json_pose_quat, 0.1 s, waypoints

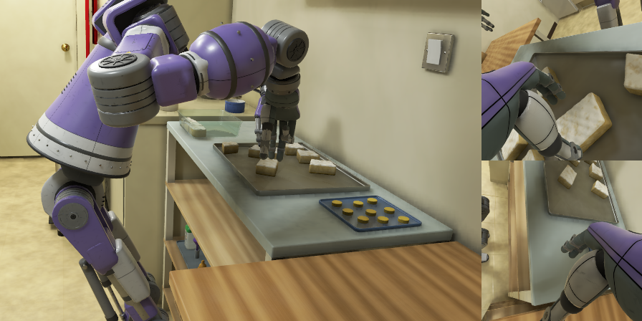R 236 -382 178, -15 -21 -97, 56 79 -26, 96, tips 15 -12 123, 23 106 124, 6 106 125, -10 40 66. L 450 147 64, 17 -12 -98, 58 81 0, 71, tips 15 -4 124, 24 -89 126, 6 -90 126, -10 -40 66. Base. Camera -140 -1239 441, 33 90 -29, 94 -32 7
{"right": {"position": [0.236, -0.382, 0.178], "rotation": [0.039, -0.302, -0.944, 0.126], "gripper": 0.096, "thumb": [0.015, -0.012, 0.123], "index": [0.023, 0.106, 0.124], "middle": [0.006, 0.106, 0.125], "ring": [-0.010, 0.040, 0.066]}, "left": {"position": [0.450, 0.147, 0.064], "rotation": [0.099, 0.302, 0.947, -0.034], "gripper": 0.071, "thumb": [0.015, -0.004, 0.124], "index": [0.024, -0.089, 0.126], "middle": [0.006, -0.090, 0.126], "ring": [-0.010, -0.040, 0.066]}, "base": [0.000, 0.000, 0.000]}

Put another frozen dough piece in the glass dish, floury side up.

{"right": {"position": [0.237, -0.382, 0.178], "rotation": [0.038, -0.304, -0.944, 0.125], "middle": [0.005, 0.106, 0.125]}, "left": {"position": [0.450, 0.147, 0.043], "rotation": [0.100, 0.302, 0.947, -0.034], "index": [0.023, -0.089, 0.125]}, "base": [0.000, 0.000, 0.001]}
